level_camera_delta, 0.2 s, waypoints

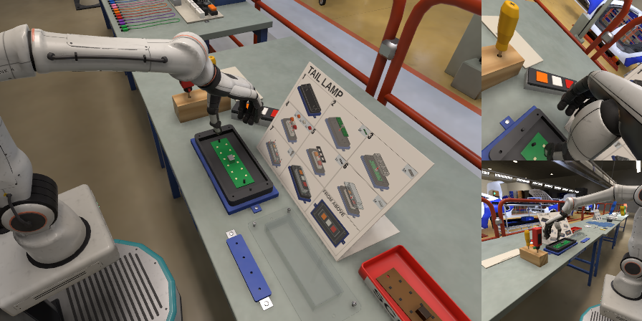R -29 583 732, 0 100 -1, 76 0 65, 70, tips 21 21 177, 30 112 178, 5 112 178, -18 113 172, -39 116 155. Base. Camera 1533, 0 72 70, 100 0 0

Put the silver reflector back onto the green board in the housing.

R574503612501451500502t500499500i500501500m500501500r500501500l500501500 B500500500
